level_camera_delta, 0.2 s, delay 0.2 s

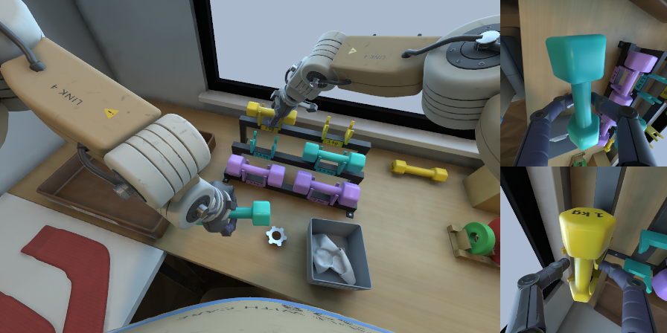R 70 426 545, -23 81 54, -28 47 -83, 42, tips 0 -30 146, 0 29 146. L -39 449 212, 22 92 33, 2 -34 94, 14, tips 0 14 146, 0 -17 146. Base. Head 0 52. Camera 597, 0 79 61, 100 0 0

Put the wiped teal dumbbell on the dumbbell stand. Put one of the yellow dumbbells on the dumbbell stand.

R502501500500500500501t500500499i500500500 L500496499500500500486t500475488i500547463
